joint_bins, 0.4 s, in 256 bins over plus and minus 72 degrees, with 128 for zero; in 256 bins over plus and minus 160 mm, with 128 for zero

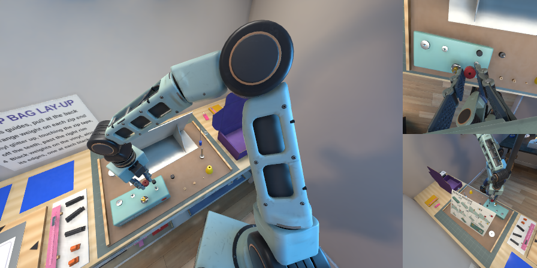R joints -30 39 63 110 -42 57 -143, 129 440 988, 0 0 -100, 97 -25 0, 25. Torso joints 392. Base. Camera -6 158 1526, 63 19 -75, 29 -96 0

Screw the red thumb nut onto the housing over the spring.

118 133 126 131 121 123 130 26 128 128 128 128
